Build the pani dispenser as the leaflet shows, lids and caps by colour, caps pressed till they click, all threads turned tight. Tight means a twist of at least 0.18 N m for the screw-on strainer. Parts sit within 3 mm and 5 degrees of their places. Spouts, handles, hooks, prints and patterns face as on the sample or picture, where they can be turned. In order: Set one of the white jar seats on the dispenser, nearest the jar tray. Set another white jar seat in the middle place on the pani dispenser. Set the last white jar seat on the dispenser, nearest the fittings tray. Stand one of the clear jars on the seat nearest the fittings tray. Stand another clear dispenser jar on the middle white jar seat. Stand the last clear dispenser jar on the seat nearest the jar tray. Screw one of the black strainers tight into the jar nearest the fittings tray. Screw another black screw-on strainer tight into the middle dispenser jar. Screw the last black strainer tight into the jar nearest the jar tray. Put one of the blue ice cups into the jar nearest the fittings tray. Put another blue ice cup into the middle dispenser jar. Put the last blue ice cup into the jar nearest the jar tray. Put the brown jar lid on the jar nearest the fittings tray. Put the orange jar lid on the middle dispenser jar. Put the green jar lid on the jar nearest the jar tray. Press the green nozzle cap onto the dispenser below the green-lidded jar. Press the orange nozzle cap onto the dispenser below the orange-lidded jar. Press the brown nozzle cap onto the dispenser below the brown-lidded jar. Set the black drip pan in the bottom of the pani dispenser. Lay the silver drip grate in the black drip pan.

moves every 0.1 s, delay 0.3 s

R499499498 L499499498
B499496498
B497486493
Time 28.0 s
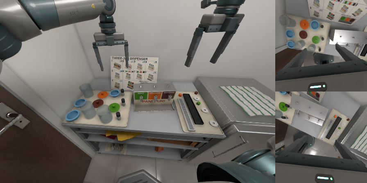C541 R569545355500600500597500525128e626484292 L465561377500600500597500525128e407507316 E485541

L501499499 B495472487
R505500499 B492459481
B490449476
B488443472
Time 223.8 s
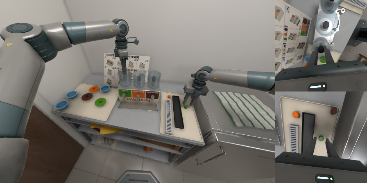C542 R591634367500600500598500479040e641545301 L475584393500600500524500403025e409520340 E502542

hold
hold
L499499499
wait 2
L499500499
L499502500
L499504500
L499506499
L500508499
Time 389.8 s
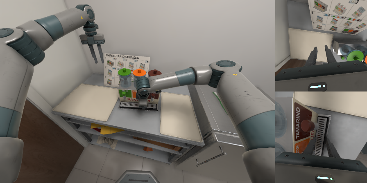C542 R509632365507594532491533406045e587550339 L430571414500600500600500507034e398523336 E502542

R495484442488500502503
R496487453489500502500
R498491467491500501500
R499495481
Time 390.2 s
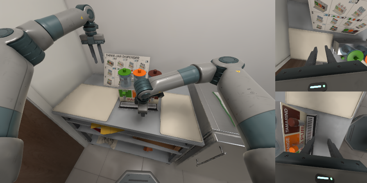C542 R507625345505596526491526404060e586546339 L430571414500600500600500507034e398522336 E502542

hold
hold
hold
hold
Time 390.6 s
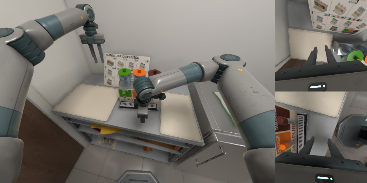C542 R506622335504599517490517402060e585544339 L430570414500600500600500507034e398522337 E502542

hold
hold
R502500499
hold
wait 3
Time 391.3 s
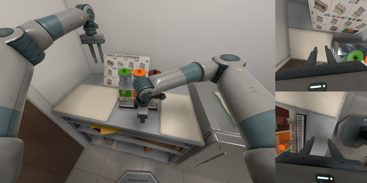C542 R506622334504599516490517402060e585544339 L430570414500600500600500507034e398522336 E502542

hold
hold
hold
hold
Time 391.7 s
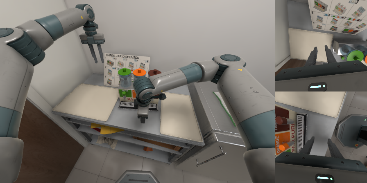C542 R506622334504599516490517402060e585544339 L430570414500600500600500507034e398522336 E502542

hold
hold
hold
hold
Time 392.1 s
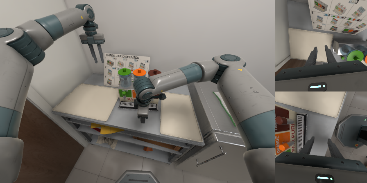C542 R506622334504599516490517402060e585544339 L430570414500600500600500507034e398522336 E502542

done
